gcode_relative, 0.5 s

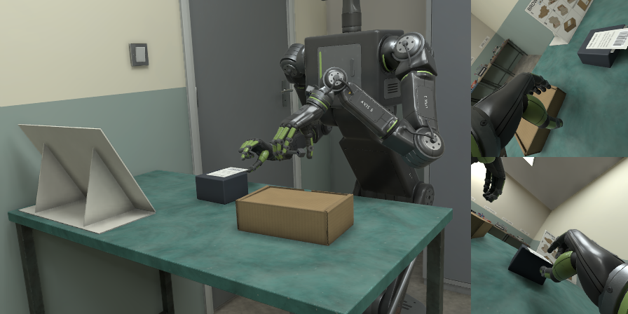R 356 -186 84, 88 9 -47, 47 2 88, 21, tips 15 22 125, 15 72 125, 6 43 74, -10 40 66, -21 39 60. L 437 81 152, 8 -1 -100, -89 44 -8, 75, tips 15 -2 125, 21 -91 126, 4 -92 125, -12 -92 122, -28 -93 107. Base. Camera 1404 885 399, -67 -72 -19, -72 69 -6

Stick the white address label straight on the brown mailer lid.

T1 G91 G1 X6.0 Y0.4 Z-1.1 A0.0 B-0.2 C0.0 S20.9
T2 G91 G1 X0.4 Y0.0 Z-0.2
